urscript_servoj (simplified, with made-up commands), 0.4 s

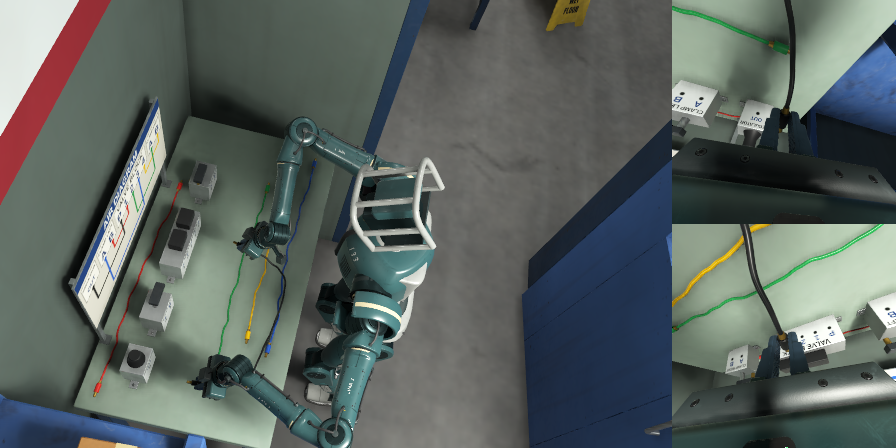R joints 110 9 -115 111 -107 76 -62, 445 -14 148, 49 -12 -86, 24 97 -1, 13. L joints 112 88 -120 116 68 -59 41, 455 427 138, 49 6 -87, -11 99 0, 13. Torso joints 463. Base. Camera 268 835 1910, -5 -49 -87, -97 -18 15
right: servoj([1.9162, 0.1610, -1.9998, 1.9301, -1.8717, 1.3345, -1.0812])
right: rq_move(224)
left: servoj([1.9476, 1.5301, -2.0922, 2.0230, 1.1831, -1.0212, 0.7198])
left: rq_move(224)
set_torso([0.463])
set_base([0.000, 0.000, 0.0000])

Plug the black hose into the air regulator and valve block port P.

right: servoj([1.7949, 0.0806, -2.0398, 1.6494, -1.9436, 1.1585, -1.3679])
right: rq_move(255)
left: servoj([1.8208, 1.3071, -2.1090, 1.7492, 1.2930, -0.8106, 0.5823])
left: rq_move(254)
set_base([0.000, 0.000, 0.0002])
